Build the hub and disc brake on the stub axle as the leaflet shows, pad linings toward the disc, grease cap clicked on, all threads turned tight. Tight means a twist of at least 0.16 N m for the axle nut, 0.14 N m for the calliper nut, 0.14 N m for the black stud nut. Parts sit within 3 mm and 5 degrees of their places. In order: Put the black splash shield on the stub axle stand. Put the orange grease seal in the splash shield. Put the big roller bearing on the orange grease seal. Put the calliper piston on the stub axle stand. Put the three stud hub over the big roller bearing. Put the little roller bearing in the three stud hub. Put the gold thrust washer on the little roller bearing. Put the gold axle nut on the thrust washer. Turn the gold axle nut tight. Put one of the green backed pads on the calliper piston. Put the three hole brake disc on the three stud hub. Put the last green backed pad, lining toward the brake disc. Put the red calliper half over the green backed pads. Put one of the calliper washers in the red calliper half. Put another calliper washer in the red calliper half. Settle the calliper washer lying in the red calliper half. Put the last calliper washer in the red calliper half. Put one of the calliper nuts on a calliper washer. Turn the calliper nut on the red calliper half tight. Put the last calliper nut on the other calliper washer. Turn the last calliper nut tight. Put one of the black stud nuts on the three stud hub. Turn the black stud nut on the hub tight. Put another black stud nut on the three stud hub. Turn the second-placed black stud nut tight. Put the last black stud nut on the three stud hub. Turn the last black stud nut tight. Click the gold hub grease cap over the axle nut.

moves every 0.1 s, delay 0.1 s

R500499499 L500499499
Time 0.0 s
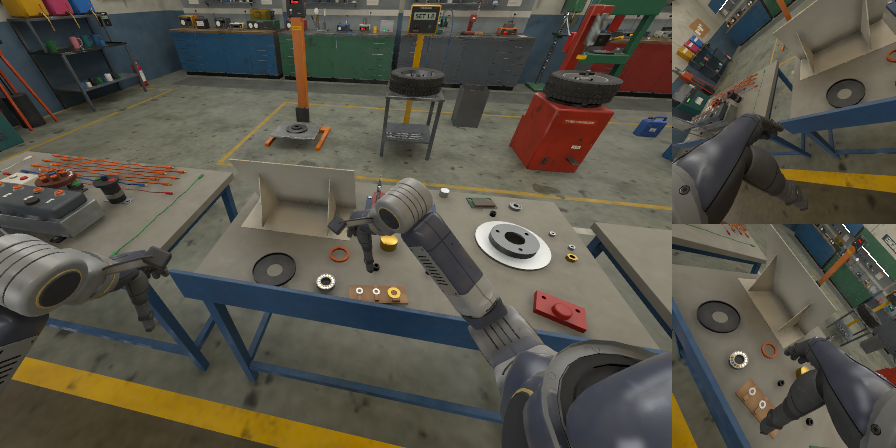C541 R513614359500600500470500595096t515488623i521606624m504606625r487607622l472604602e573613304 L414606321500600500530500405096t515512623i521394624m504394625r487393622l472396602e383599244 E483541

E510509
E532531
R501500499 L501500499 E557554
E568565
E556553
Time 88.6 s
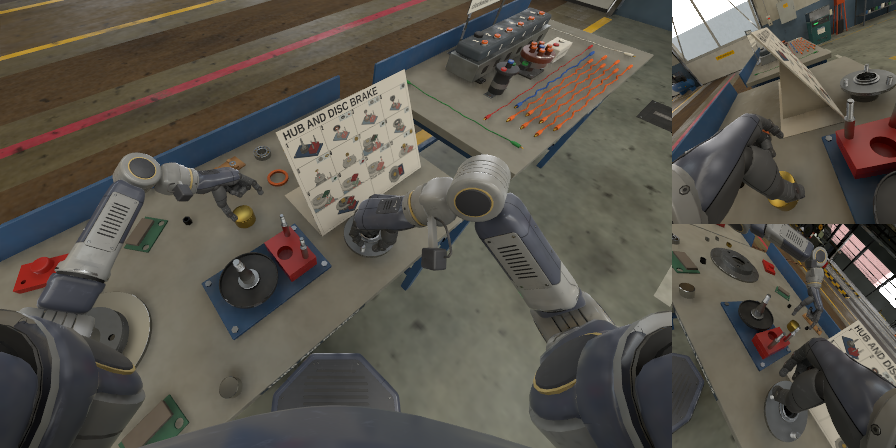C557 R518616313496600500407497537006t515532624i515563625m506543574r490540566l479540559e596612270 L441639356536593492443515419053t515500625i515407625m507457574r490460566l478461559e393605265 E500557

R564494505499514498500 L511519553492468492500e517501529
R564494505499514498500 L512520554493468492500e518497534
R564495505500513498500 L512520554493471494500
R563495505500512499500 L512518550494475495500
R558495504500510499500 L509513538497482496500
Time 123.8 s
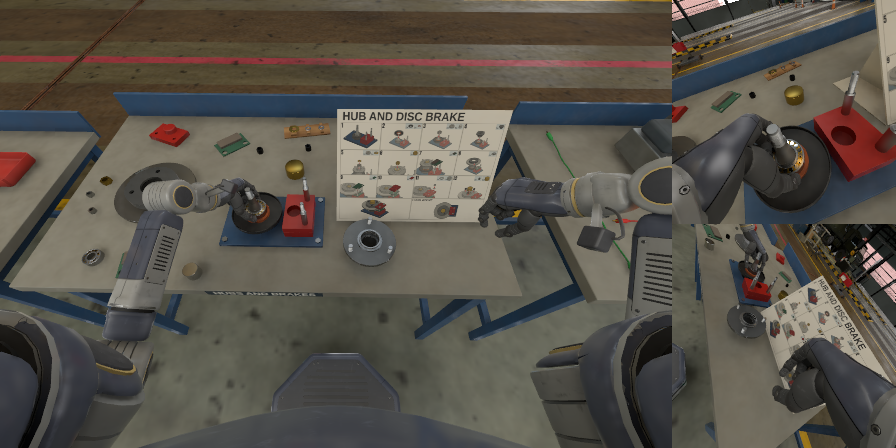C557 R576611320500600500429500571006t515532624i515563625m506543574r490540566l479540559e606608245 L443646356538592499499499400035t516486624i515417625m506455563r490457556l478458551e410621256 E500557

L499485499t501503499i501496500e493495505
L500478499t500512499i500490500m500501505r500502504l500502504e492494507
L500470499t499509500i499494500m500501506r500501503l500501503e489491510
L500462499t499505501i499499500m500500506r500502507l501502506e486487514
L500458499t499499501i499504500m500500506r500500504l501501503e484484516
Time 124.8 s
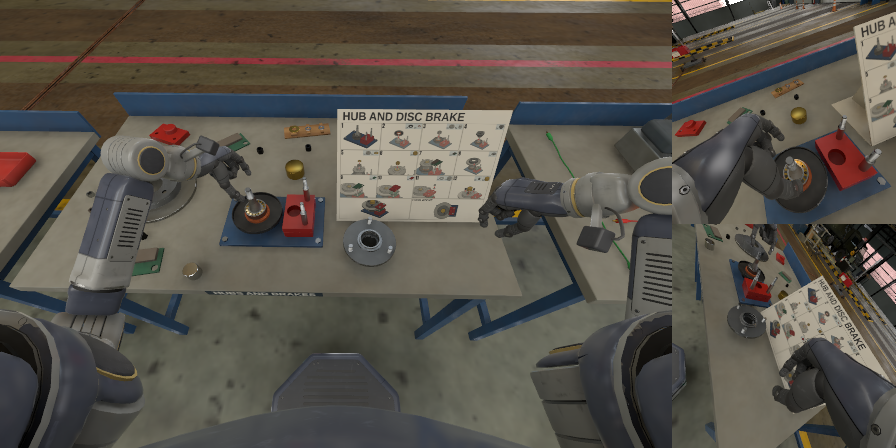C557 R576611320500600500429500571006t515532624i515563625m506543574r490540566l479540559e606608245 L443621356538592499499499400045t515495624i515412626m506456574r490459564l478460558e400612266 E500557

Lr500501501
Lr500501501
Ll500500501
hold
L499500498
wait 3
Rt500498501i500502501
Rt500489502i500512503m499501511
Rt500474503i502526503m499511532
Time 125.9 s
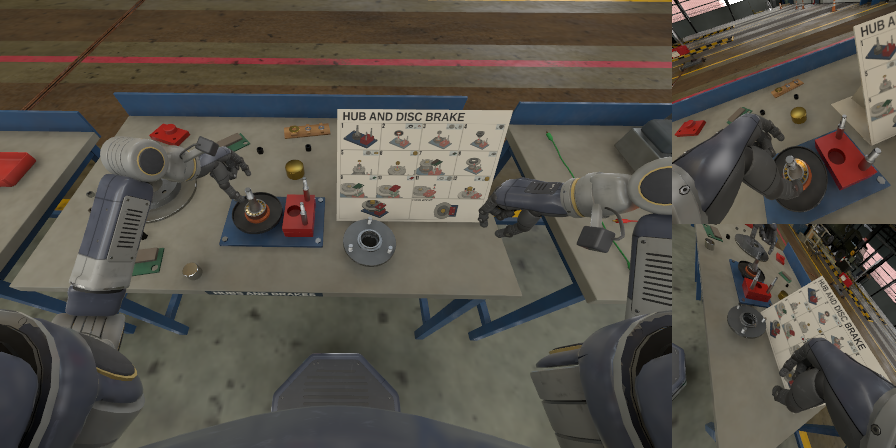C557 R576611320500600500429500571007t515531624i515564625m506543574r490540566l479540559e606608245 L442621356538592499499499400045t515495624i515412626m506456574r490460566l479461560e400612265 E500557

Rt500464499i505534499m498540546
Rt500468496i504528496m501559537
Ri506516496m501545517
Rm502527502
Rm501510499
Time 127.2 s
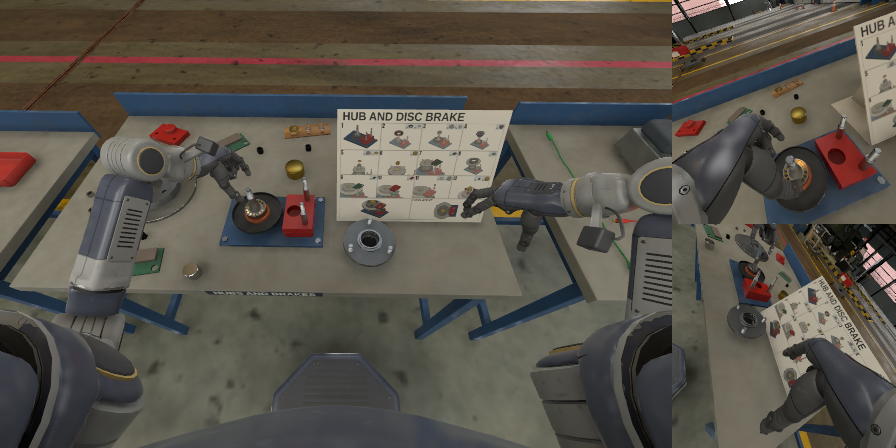C557 R576611320500600500429500571096t515488623i523603625m506606625r490540566l479540559e606608245 L442621355538593499498499400045t515495624i515412626m506456574r490460566l479461560e400612265 E500557

R465507498500499500500t500517501i500490500m500487500 L483491469504516508500
R453509497500498500500t500513500i500491499m500488500 L478489460505523511500
R443512498500498500500t500513500i500491499m500488500e488511513 L476487456506527513500e484491476
R439513498500498500500t500507500i500489500m500488500e487510517 L476487456506530514500
R437513498501497500500i500499500m500499500e485510521 L476488456506529514500
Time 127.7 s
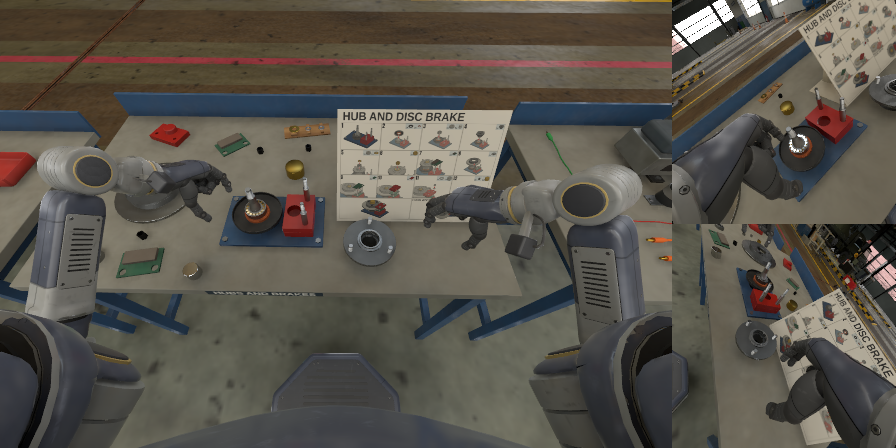C557 R552616319500600500427500569063t515510624i524588625m506588625r490540566l479540559e601613250 L431616337519598497461504408045t515495624i515412626m506456574r490460566l479461560e396611255 E500557

R437514498501497500500t501515498i500494500m500495499r500500499l500500499e484509525 L477488457505526513500
R437514498500497501500t500502500i500496500m500496500r499500500l500499500e483507529 L481490465503520509500
R437513498500497501500t501513499i499491500m500491499r500500499e480505532 L487493475502513506500
R438514498t500494501i500498500m500498501r500500501l500500501e477503534 L493496487501506503500
R438514498501497500500e475501535 L498498495
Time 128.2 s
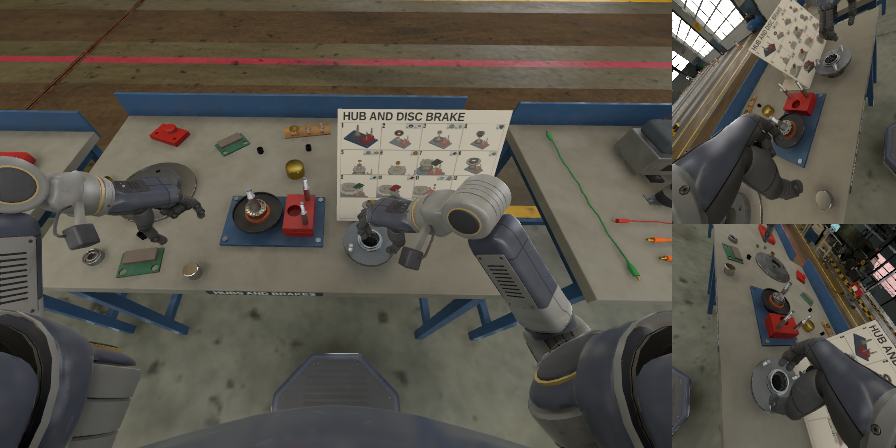C557 R518624318500600500424500564042t516521624i523578625m506579625r490540566l479539559e592617265 L421611319500600501430501429045t515495624i515412626m506456574r490460566l479461560e391607244 E500557

R438514498501496501500e471499536
R438514499500497501500e468497536
R438514499500497501500r500500499e464495535
R437514499501497500500e461492533
R438514499501497500500e458490530
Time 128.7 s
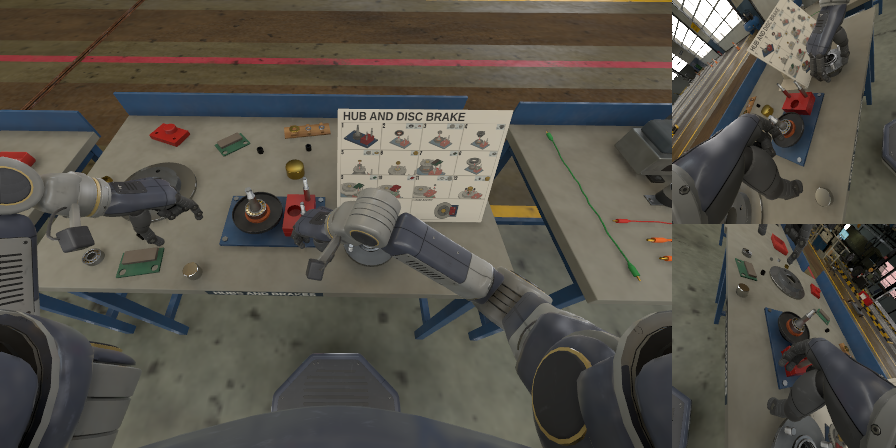C557 R484632317501600500420501560051t515514624i524579625m506580626r490540566l479539560e575616284 L421611319500600501430500429045t515495624i515412626m506456574r490460566l479461560e391607243 E500557

R438513499500497501500e456489526
R438513500500498501500e454488522
R438513500500498501500e451486518
R438513500501497501500e450485513
R438513500501497501500e448483508
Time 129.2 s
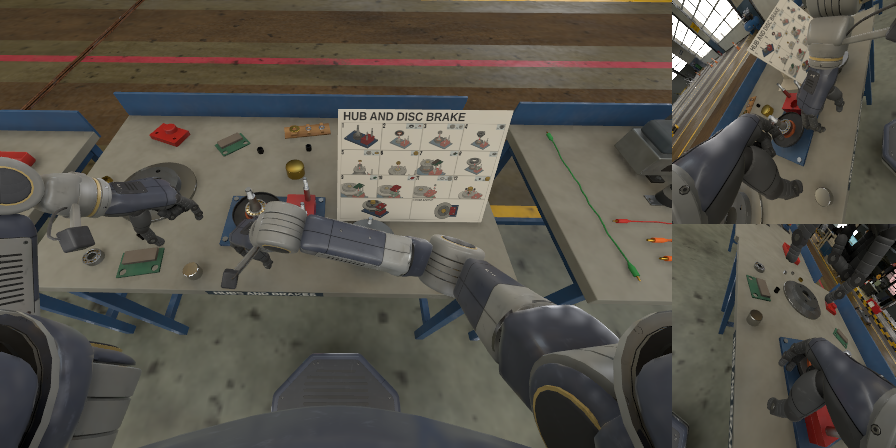C557 R453639316501600500417501556051t515514624i524579625m506580626r490540566l479539560e550609298 L421611319500600500430500429045t515495624i515412626m506456574r490460566l479461560e391607243 E500557

R438513500500498501500e446481502
R438513500500499502500e445479497
R443512500500499502500
R450509500500499501500
R462506501500499501500
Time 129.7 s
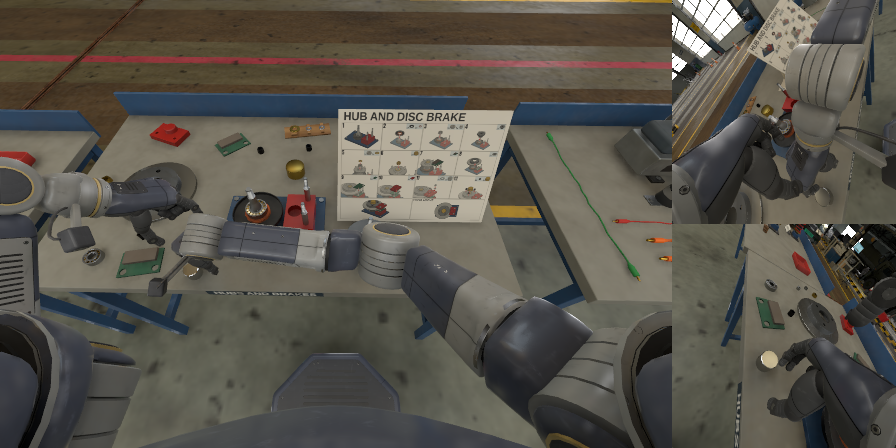C557 R417648315501600500414501551051t515514624i524579625m506580626r490540566l479539560e521599298 L421611319500600500430500429045t515495624i515412626m506456574r490460566l479461560e391607243 E500557

R475504501
R489501502
hold
Lt503497500
R502499500
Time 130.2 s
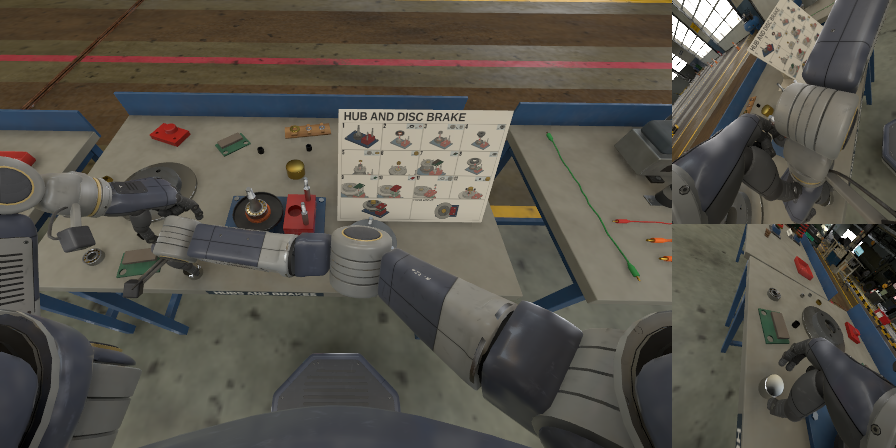C557 R407649315499600500414500551051t515514624i524579625m506580626r490540566l479539560e509593293 L421611319500600501430500429047t513497624i515412626m506456574r490460566l479461560e391607243 E500557

R501500500 Lt504496501
R502506500
R502511501
R502514501501500498500 Lt503497500
R502514500 Lt500500499
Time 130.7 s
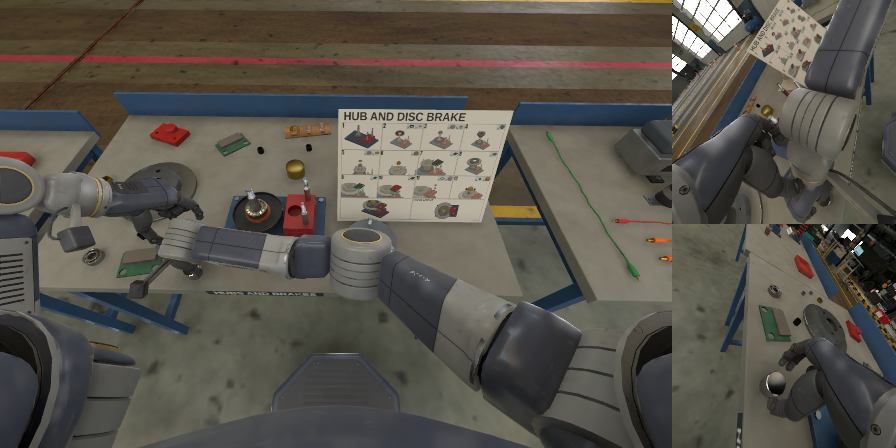C557 R407653316500600500414500551051t515514624i524579625m506580626r490540566l479539560e509594293 L421611319500600500430500429043t516493625i515412626m506456574r490460566l479461560e391607243 E500557

R502509499500500500500 Lt499502500
Lt498502500
R502499499
hold
Rt500504500i500496500m500495500
Rt500505500i500495500
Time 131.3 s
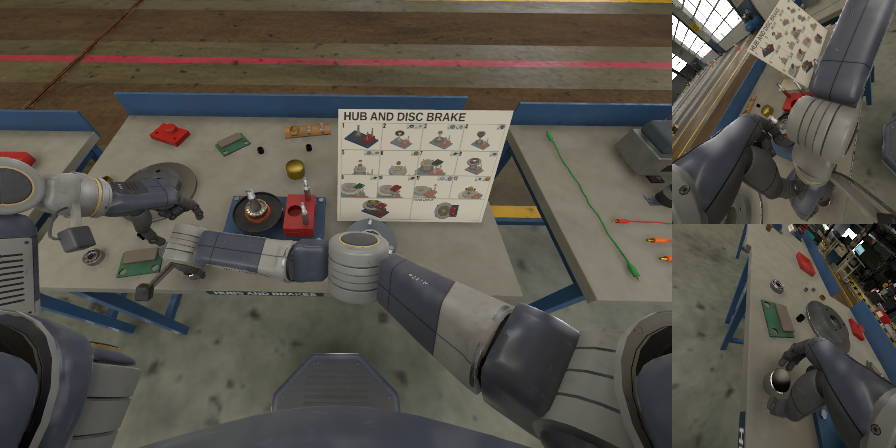C557 R408656316501600500414500551051t515514624i524579625m506580626r490540566l479539560e508595291 L421611319500600500430500429045t515494625i515412626m506456574r490460566l479461560e391607243 E500557

Rt500505500i500495500m500494500
Rt500504500i500495500m500494500
Rt500504500i500495500m500494500
Rt500504500i500495500m500494500
Rt500504500i500495500m500494500
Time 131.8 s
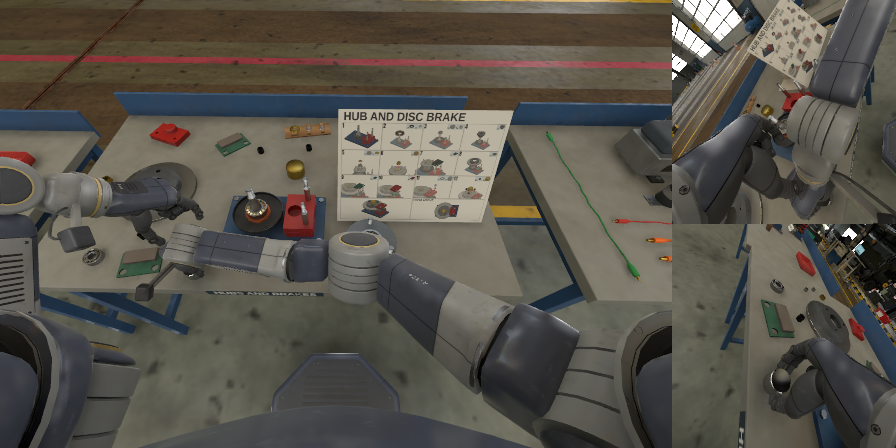C557 R408656316501600500414500551036t515520625i524572625m506571626r490540566l479539560e508595291 L421611319500600500430500429045t515494625i515412626m506456574r490460566l479461560e391607243 E500557

Rt499500500i500499500m500497500
Rt500513497i499494498m500494497r500500499l500500499
Rt502527492i498488497m499489495r500500497l500500497
Rt504536487i498483495m499484493l501500497
Rr500500497
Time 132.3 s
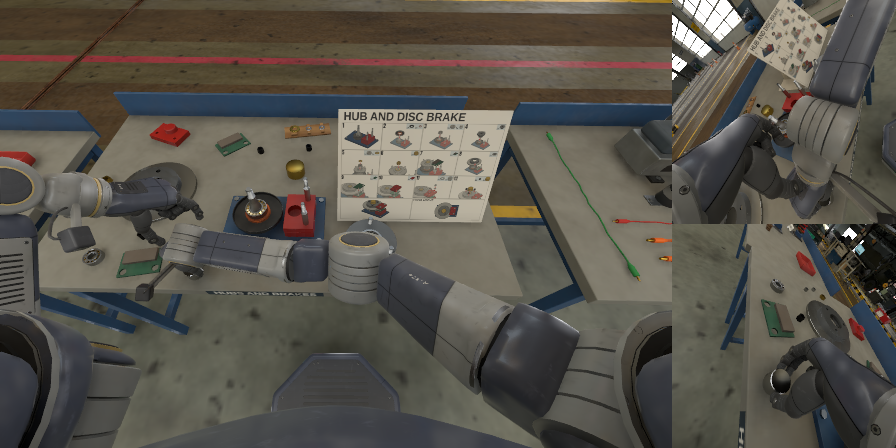C557 R408656316501600500414500551030t515523624i523569625m506567625r490540564l478539558e508595291 L421611319500600500430500429045t515494625i515412626m506456574r490460566l479461560e391607243 E500557

Rt504534487i498481494m500483493r500500497l501501498
Rl501500498
Rr500500497l500500498
Rl500500498
Rr500501497l500500498
hold
R502498499l500501498
Rr499501498
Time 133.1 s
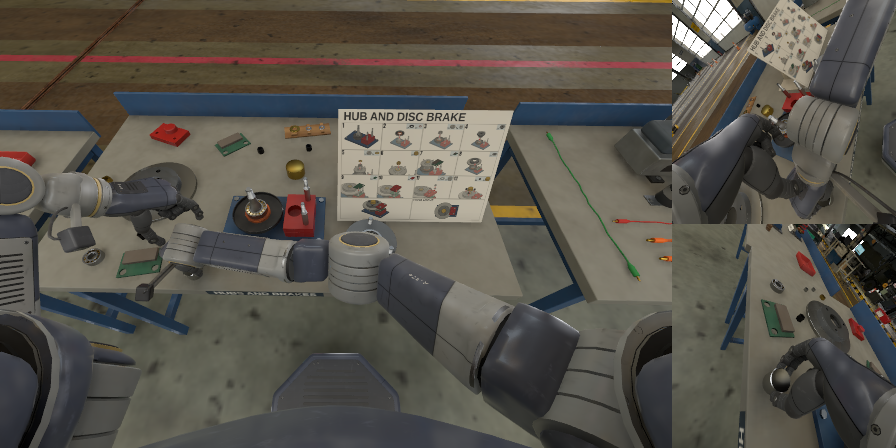C557 R408656316501600500414500551029t516524624i524569625m507567625r491541558l479540553e508595291 L421611319500600500430500429045t515494625i515412626m506456574r490460566l479461560e391607243 E500557

hold
hold
R509494498r500502499l500501499
R519490498500499500500
R533484499500498500500e535511517
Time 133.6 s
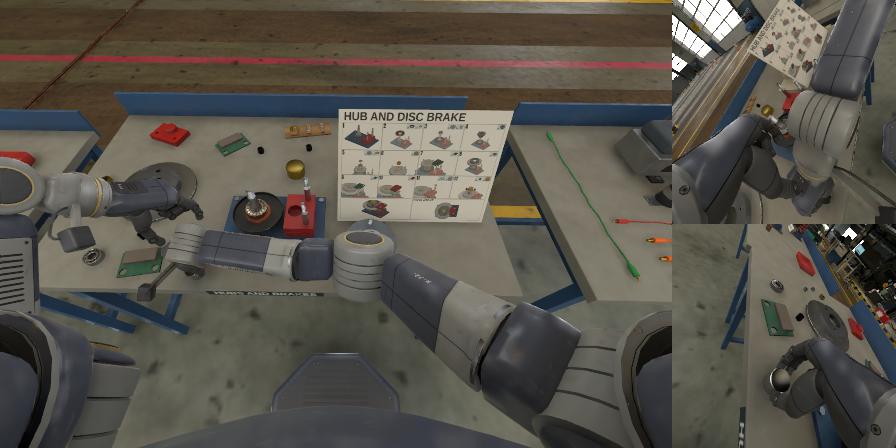C557 R410655316501600500414500551029t516524624i524569625m507567625r490543556l478541551e510596292 L422611319500600500430500429045t515494625i515412626m506456574r490460566l479461560e392607243 E500557

R544478498500498500500e544513518
R553473500500498500500e550514516
R557470503500497500500e551512512
R557469509500496499500e549507509
R555468516499495499500e544502507
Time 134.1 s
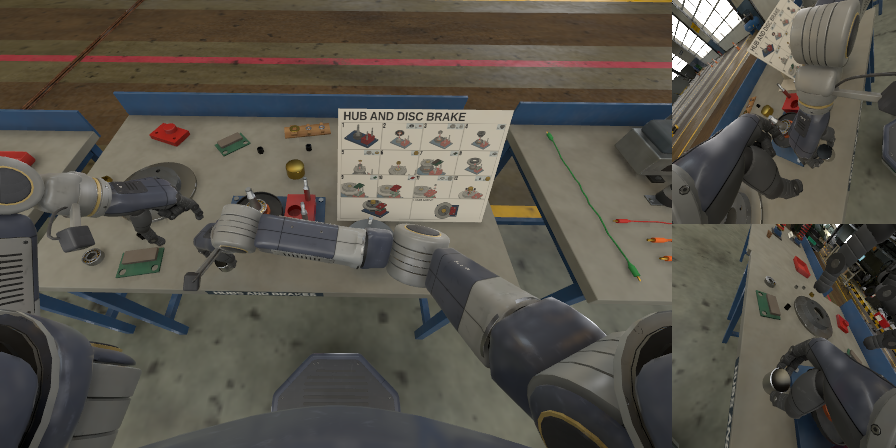C557 R435642317500600501412499547029t516524624i524569625m507567625r490543556l478542551e534603300 L421611319500600501430500429045t515494625i515412626m506456574r490460566l479461560e391607243 E500557

R551469525499495499500e539496508
R546469533500495499500e533490510
R539469541500496499500e524484512
R532472548500496500500e516481513
R527480550500496500500e510482512
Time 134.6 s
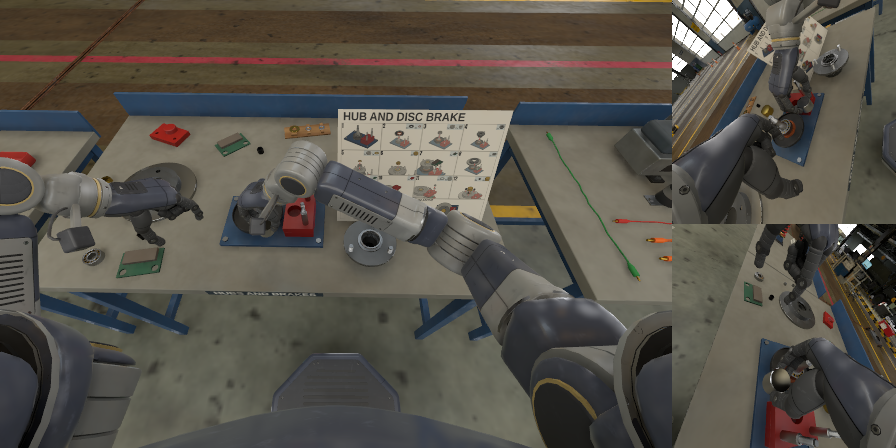C557 R459626334500600501408500539029t516524624i524569625m507567625r490543556l478542551e554601305 L421611319500600501430500429045t515494625i515412626m506456574r490460566l479461560e391607243 E500557

R524491547500496500500e506485510
R519506537
R513518526
R508528514500500500500
R505531507
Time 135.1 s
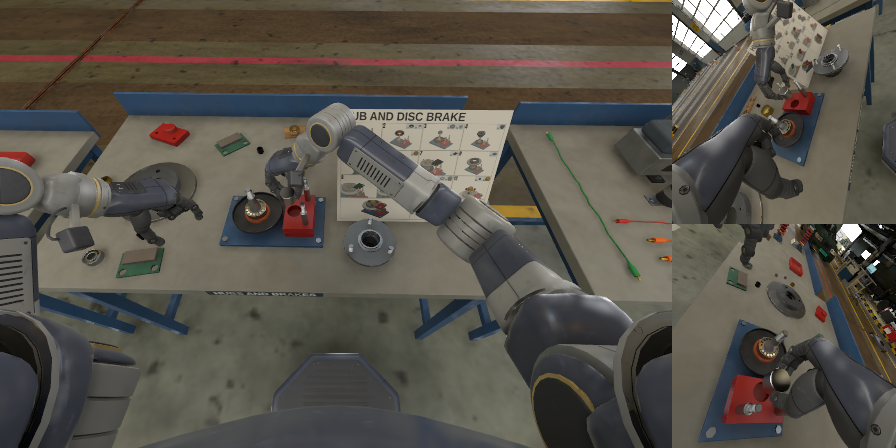C557 R469628355500600500406500535029t516524624i524569625m507567625r490543556l478542551e557596308 L421611319500600500430500429045t515494625i515412626m506456574r490460566l479461560e391607242 E500557

R503528502
R502521500
R501512499
hold
hold
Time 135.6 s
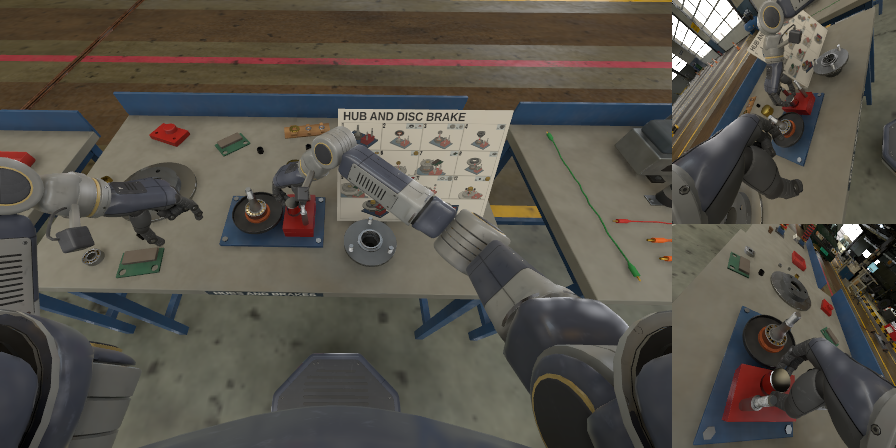C557 R470640357501600500406500535029t516524624i524569625m507567625r490543556l478542551e557601305 L421611319500600500430500429045t515494625i515412626m506456574r490460566l479461560e391607242 E500557

hold
R501500499499500500500
R502502500498500500500
R502505500
R501508499
R501510498
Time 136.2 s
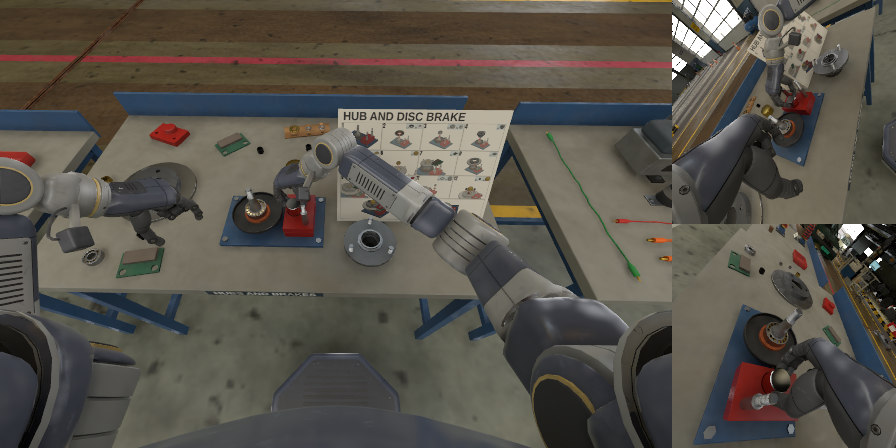C557 R470642357501600498406501535029t516524624i524569625m507567625r490543556l478542551e557601305 L421611319500600500430500429045t515494625i515412626m506456574r490460566l479461560e391607243 E500557

R501510498
R501508499
R501506499499500500500
hold
hold
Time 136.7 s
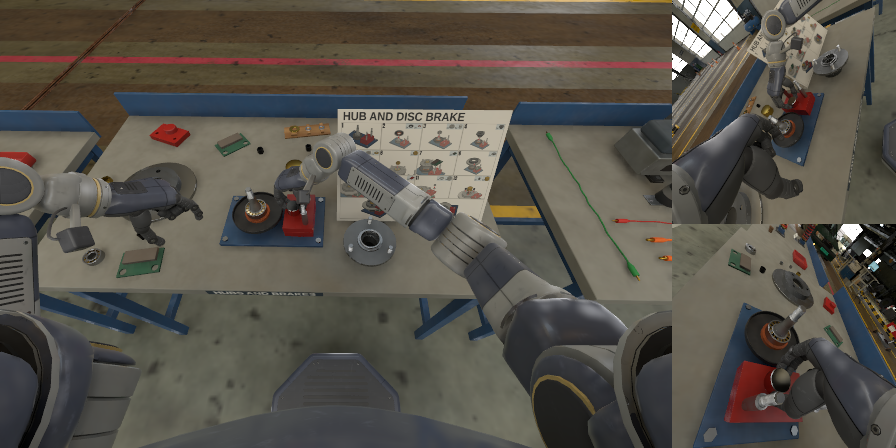C557 R470644357500600498406500535029t516524624i524569625m507567625r490543556l478542551e556602305 L421611319500600501430500429045t515494625i515412626m506456574r490460566l479461560e391607243 E500557

Rt501518496i499490498m499492497
Rt500501500i500500501m500499500
R502504498t500499500i500502500m500501500
R502502498t500498500i500503500m500503500
R502495498t500497500i500503500m500504500
R501487498t500494500i500507500m500508500r500499502l500499501
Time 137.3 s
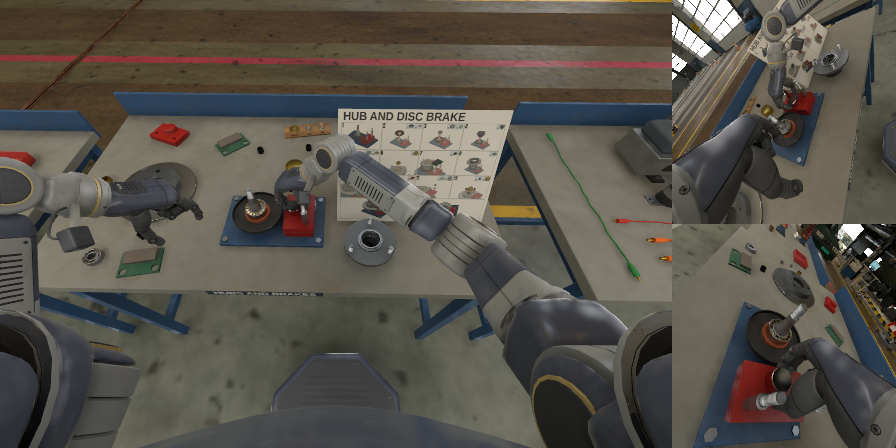C557 R470645357500600498406501535034t515521624i524572626m506569625r490543556l478542551e556602304 L421611319500600500430500429045t515494625i515412626m506456574r490460566l479461560e391607243 E500557

R501478499t500495500m500508500r500496503l501497503e502490507
R501472499t500498500i500502500m500505500r500499505l500499504e503487509
R501465499m500501500r500499504l500499503
R501461499r500501505l501500506
R501466499r500499505
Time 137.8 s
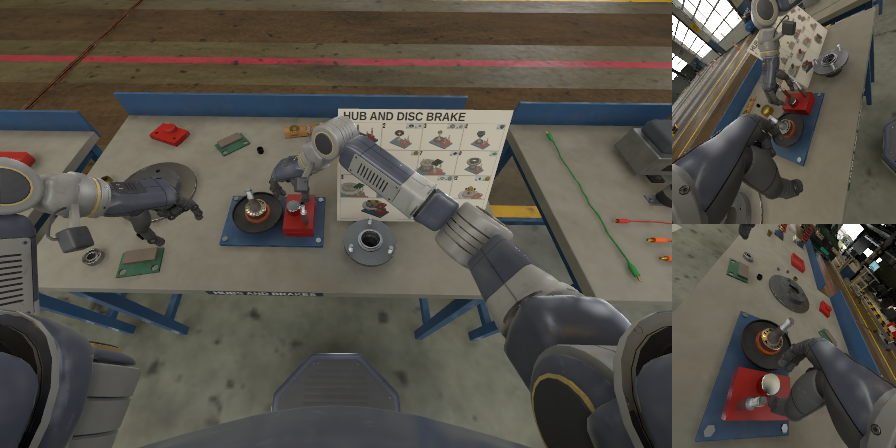C557 R470633357500600498406501535046t515516624i524577626m506577625r490541560l478540554e557597307 L421611319500600500430500429045t515494625i515412626m506456574r490460566l479461560e391607243 E500557

R500476498
R500487499r500500502l500500501
Rr500500501
hold
hold
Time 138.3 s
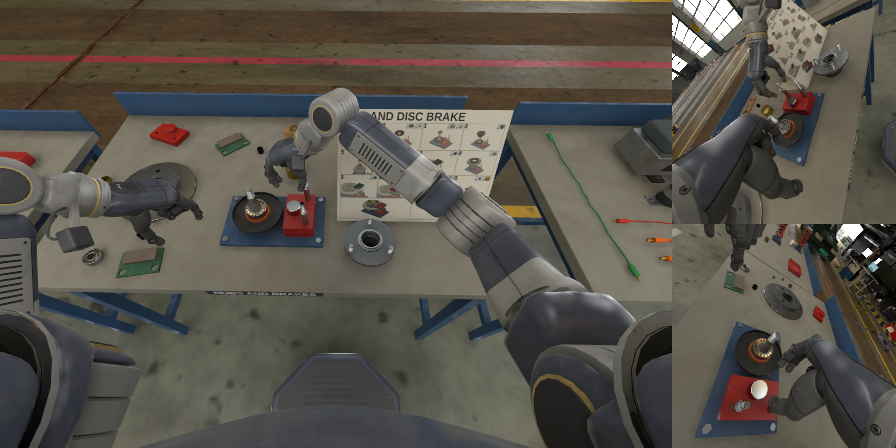C557 R470622357500600498406501535045t515517624i524576626m506577625r490540566l479539559e557593310 L421611319500600500430500429045t515494625i515412626m506456574r490460566l479461560e391607243 E500557

hold
hold
R502500499
hold
R501500499
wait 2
R502500497t500504500i500495500m500496500
R502499495t500512500i500487500m500488500
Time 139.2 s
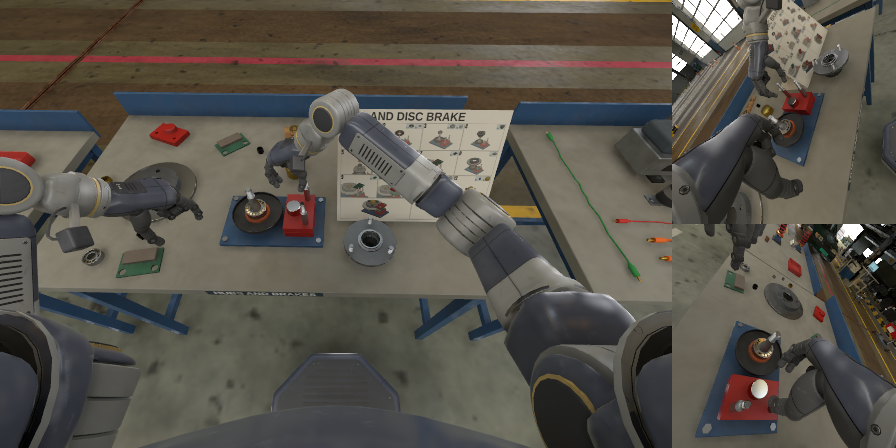C557 R470622357500600498406501535045t515517624i524576626m506577625r490540566l479539559e557593310 L421611319500600500430500429045t515494625i515412626m506456574r490460566l479461560e391607243 E500557

R502499496i500487500m500488500
Rt500511500i499486500m500487500
Rt500510500i499493499m500494499
Rt500508500i500495499m500494499
Rt500503500m500496500
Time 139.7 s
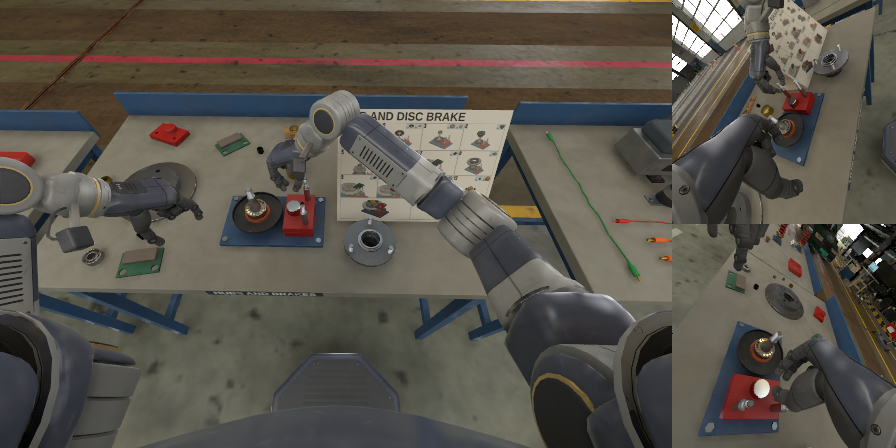C557 R470622356500600498406501535011t515533624i523558625m506561625r490540566l479539559e557594309 L421611319500600500430500429045t515494625i515412626m506456574r490460566l479461560e391607243 E500557

Rt500502499i500498500m500499500
Rt501516494i498491497m499493497r500500498l500500498
Rt500505498i499498499m500497499r499500500l501500500
Rt501513495i499495498m500493497r500500498l500500498
R501500499t502512495i499494497m500494497r500500497l501500497
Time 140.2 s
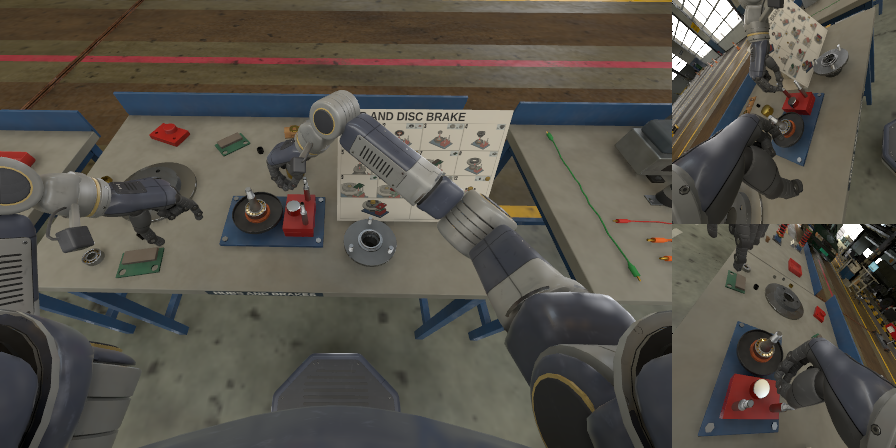C557 R470622356500600498406501535000t515543621i523554624m506554623r490540565l479539559e557594309 L421611319500600500430500429045t515494625i515412626m506456574r490460566l479461560e391607243 E500557

R501506499t503519491i498490496m499491495
R501513499t499491504i501504502m500505503r500500503l500500503
R501516499r500500502l500499502
R501517499r500500502l500500502
R501517499t500496501r500500501l500500501
